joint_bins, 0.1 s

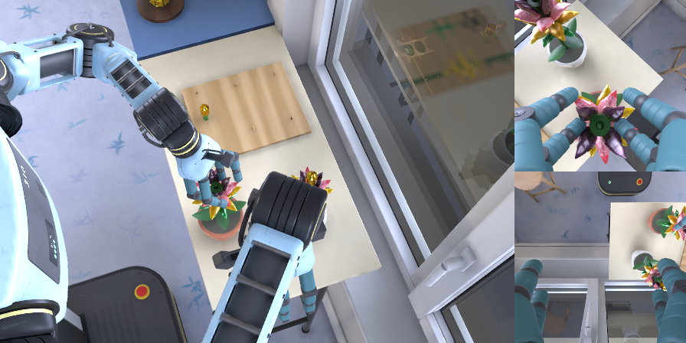R joints 138 45 -114 99 -56 97 139, 439 -202 456, 0 0 -100, 0 100 0, 112, tips 19 -66 131, 19 66 131, -19 66 131, -19 -66 131. L joints 44 35 -54 129 -131 92 -64, 415 37 236, 32 -33 -89, -72 -69 0, 43, tips 19 30 131, 19 -30 131, -19 -23 131, -19 23 131. Torso joints 784. Base. Camera 329 -411 1263, 14 40 -90, 95 -32 0

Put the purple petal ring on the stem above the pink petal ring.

128 128 128 128 128 128 128 255 128 128 128 128 128 128 128 128 128 128 128 128 127 128 128 128 127 127 128 99 128 128 128 128 128 128 128 128 128 128 128 128 128 128 128 128
